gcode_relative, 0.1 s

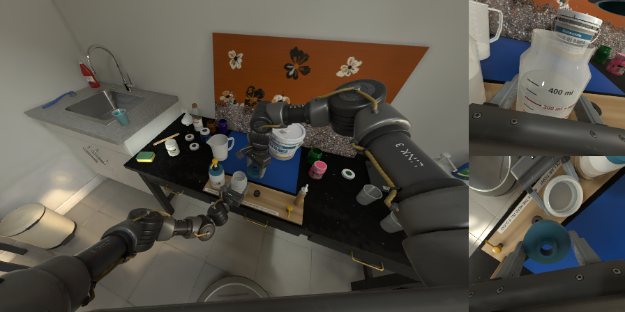R 577 -123 188, -1 1 -100, 83 56 0, 70. L 594 -58 59, 84 -53 -14, -53 -85 0, 79. Base. Head -3 46. Camera 130 -4 749, 69 -4 -72, -5 -100 0

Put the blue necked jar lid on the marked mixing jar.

T1 G91 G1 X8.1 Y10.6 Z0.5 A0.0 B0.1 C1.8 S66.9
T2 G91 G1 X0.0 Y0.0 Z0.0 A0.0 B0.0 C0.0 S74.9
